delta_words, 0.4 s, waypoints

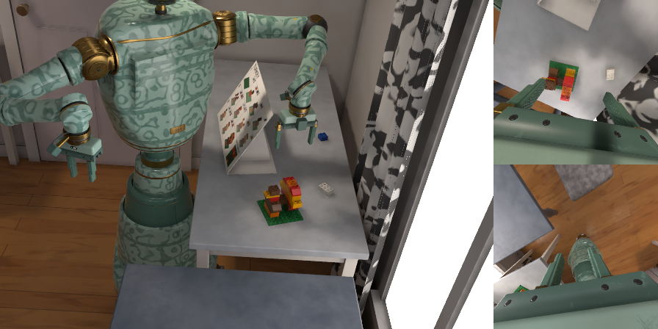R -385 955 1187, 0 100 0, -96 0 28, 45. L 232 1024 1509, 0 100 1, 95 0 30, 110. Base. Camera 1265, 4 60 80, 100 -7 0

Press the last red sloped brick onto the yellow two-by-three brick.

done
